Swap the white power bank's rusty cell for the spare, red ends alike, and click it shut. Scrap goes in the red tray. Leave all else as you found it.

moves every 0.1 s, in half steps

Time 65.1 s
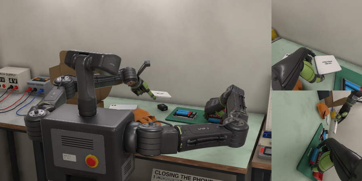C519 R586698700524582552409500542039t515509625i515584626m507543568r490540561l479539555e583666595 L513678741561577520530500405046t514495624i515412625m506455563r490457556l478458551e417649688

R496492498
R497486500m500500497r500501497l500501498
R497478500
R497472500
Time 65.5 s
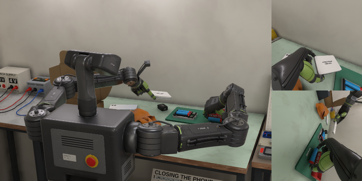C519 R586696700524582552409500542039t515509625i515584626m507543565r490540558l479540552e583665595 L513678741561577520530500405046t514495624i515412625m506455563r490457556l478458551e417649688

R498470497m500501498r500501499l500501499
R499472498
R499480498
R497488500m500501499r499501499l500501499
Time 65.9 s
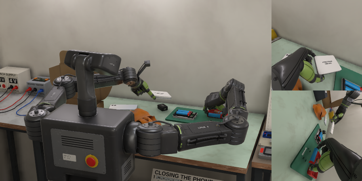C519 R586691700524582552409500542039t515509625i515584626m507544563r490541557l478541552e583663596 L513678741561577520530500405046t514495624i515412625m506455563r490457556l478458551e417649688

hold
hold
hold
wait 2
R479486508
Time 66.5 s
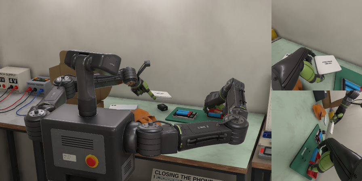C519 R586691700524582552409500542040t515509625i515584626m507545562r490542556l478542551e583663596 L513678741561577520530500405046t514495624i515412625m506455563r490457556l478458551e417649688

R457478519
R431478530e492486523
R415486539
R408494544499502498500
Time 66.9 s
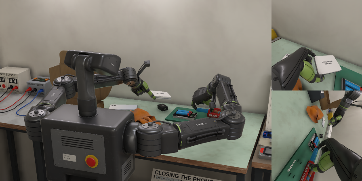C519 R571687707525582552409501542040t515509625i515584626m507545562r490542556l478542551e581661601 L513678741561577520530500405046t514495624i515412625m506455563r490457556l478458551e417649688

R408500544
R411504541
R416508538e478494545
R438510527
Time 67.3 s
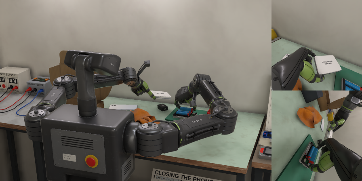C519 R553689716525582551410501543040t515509625i515584626m507545562r490542556l478542551e577660611 L513678741561577520530500405046t514495624i515412625m506455563r490457556l478458551e417649688

R462508515500500497500
R479506508
R488502504
hold
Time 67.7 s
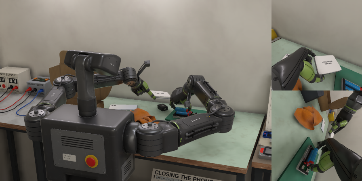C519 R549691718526582551410502543040t515509625i515584626m507545562r490542556l478542551e575660614 L513678741561577520530500405046t514495624i515412625m506455563r490457556l478458551e417649688

R496498498
hold
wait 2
R498504497
R497512495
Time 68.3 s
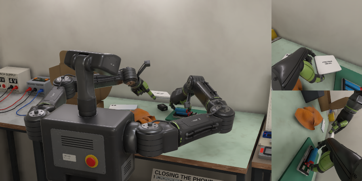C519 R549692718526582551410502543040t515509625i515584626m507545562r490542556l478542551e575660614 L513678741561577520530500405046t514495624i515412625m506455563r490457556l478458551e417649688

R497514495
R496510498
R496506498
R498504497
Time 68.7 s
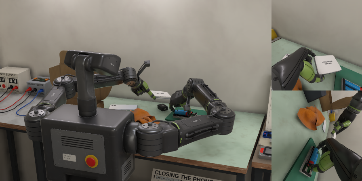C519 R548694718526582551410502543040t515509625i515584626m507545562r490542556l478542551e575662613 L513678741561577520530500405046t514495624i515412625m506455563r490457556l478458551e417649688

R499504498
R499504498
R497504500
R497504500
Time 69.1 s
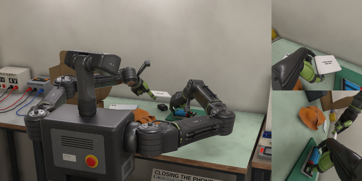C519 R549696718526582551410502543040t515509625i515584626m507545562r490542556l478542551e576662613 L513678741561577520530500405046t514495624i515412625m506455563r490457556l478458551e417649688

hold
R499500498
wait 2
R499498498t500510500i501490500
R499494498t501500500i501500500
R499488498t500498500i500502500
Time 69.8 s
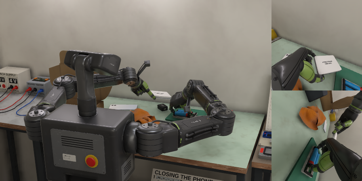C519 R549696718526582551410502543041t515509625i515585626m507545562r490542556l478542551e576662613 L513678741561577520530500405046t514495624i515412625m506455563r490457556l478458551e417649688

R497482500t500496500i500503500
R495476496498500504500
R495478493496502508500t500498500i500502500m500500501r500500501l500500501
R497486495m500499505r500500503l501498504
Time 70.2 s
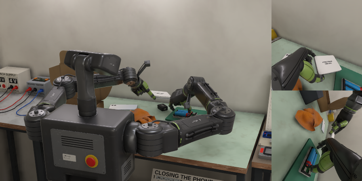C519 R548692717524584549410500543046t515505625i515588626m506545563r490542557l478542551e575661613 L513678741561577520530500405046t514495624i515412625m506455563r490457556l478458551e417649688

Rm500498507r500499503l500499503
R497496500m500498508r500499506l501498505
Rt500505500i500495500m500500507r500499507l501499506
Rt500511500i500489500l501499505
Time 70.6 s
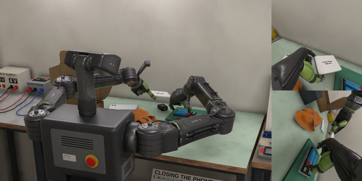C519 R548692717524584549410500543041t515508625i515585626m507543573r490540564l479539558e575661613 L513678741561577520530500405046t514495624i515412625m506455563r490457556l478458551e417649688

R499496498
Rt500504500i501500500
Rt500504499i501495499
Rt500502500i500496500
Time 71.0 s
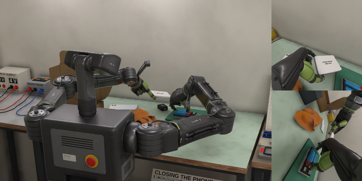C519 R548692717524584549410500543029t515516624i516577625m506544574r490541566l479539560e575661613 L513678741561577520530500405046t514495624i515412625m506455563r490457556l478458551e417649688

Rt500503500
Rt500505500i500495500
Rt501513498i501488498m500500497r500500498l500500498
Rt500501500i500501500m500500501r500500501l501500500
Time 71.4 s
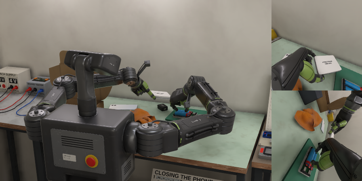C519 R548692717524584549410500543016t516525624i516568625m507544572r490541565l478539559e575661613 L513678741561577520530500405046t514495624i515412625m506455563r490457556l478458551e417649688

Rt500496500r500500501
R497498500m500500502l500500501
R497500500
R496504498
